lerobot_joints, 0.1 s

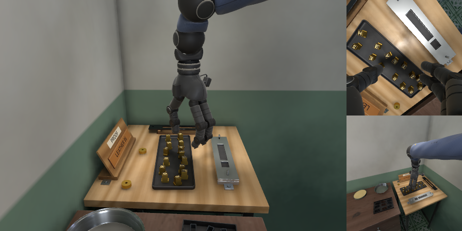R joints 121 25 -128 86 -68 29 -17, 879 -196 99, 0 0 -100, -96 26 0, 82, tips 0 -58 177, 15 46 178, -15 46 178. Torso joints 569. Base. Camera 530 341 406, 56 -75 -36, -80 -60 -1
{"j1.pos": 120.9, "j2.pos": 24.7, "j3.pos": -128.2, "j4.pos": 86.2, "j5.pos": -67.7, "j6.pos": 28.9, "j7.pos": -16.9, "grip.pos": 54, "thumb_x.pos": 0.0, "thumb_y.pos": -58.2, "thumb_z.pos": 177.0, "index_x.pos": 15.2, "index_y.pos": 45.7, "index_z.pos": 178.3, "middle_x.pos": -15.2, "middle_y.pos": 46.0, "middle_z.pos": 178.3, "t1.pos": 569.3, "forward.pos": 0.0, "left.pos": 0.0, "turn_left.pos": 0.0}

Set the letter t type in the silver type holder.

{"j1.pos": 120.5, "j2.pos": 24.0, "j3.pos": -128.8, "j4.pos": 86.3, "j5.pos": -66.5, "j6.pos": 28.9, "j7.pos": -25.9, "grip.pos": 41, "thumb_x.pos": 0.0, "thumb_y.pos": -49.2, "thumb_z.pos": 177.0, "index_x.pos": 15.2, "index_y.pos": 33.7, "index_z.pos": 178.3, "middle_x.pos": -15.2, "middle_y.pos": 34.0, "middle_z.pos": 178.3, "t1.pos": 569.3, "forward.pos": -0.1, "left.pos": 0.1, "turn_left.pos": 0.0}
